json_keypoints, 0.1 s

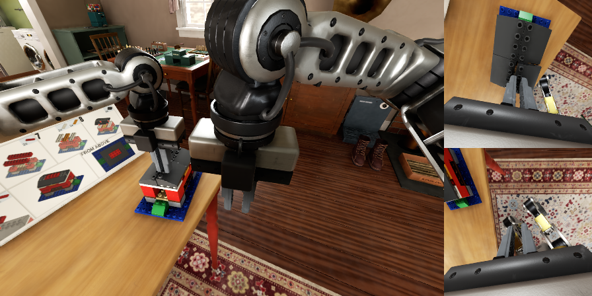R 274 -91 182, 0 1 -100, -46 -89 0, 15. L 454 19 118, 0 0 -100, -46 -89 0, 9. Base. Camera 123 -24 410, 76 -22 -62, -28 -96 0
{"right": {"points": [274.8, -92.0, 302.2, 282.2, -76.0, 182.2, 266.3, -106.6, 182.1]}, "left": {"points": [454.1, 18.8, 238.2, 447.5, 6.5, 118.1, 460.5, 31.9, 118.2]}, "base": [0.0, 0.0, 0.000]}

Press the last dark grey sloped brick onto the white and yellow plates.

{"right": {"points": [275.0, -91.9, 302.2, 282.3, -75.9, 182.2, 266.3, -106.5, 182.1]}, "left": {"points": [456.6, 20.1, 237.2, 451.9, 11.7, 117.2, 461.1, 29.4, 117.2]}}
